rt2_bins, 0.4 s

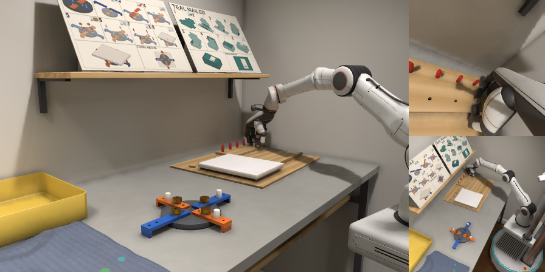R 888 -144 21, -1 0 -100, 99 -17 -1, 12, tips 24 43 154, 25 91 156, 9 61 105, -14 56 93, -30 55 84. Base. Camera -278 972 358, 81 -56 -18, -57 -82 0

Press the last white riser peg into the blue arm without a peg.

0 128 128 128 128 128 128 247 128 132 128 128 123 128 128 128 128 128 128 128 128 128 128 128 128 128
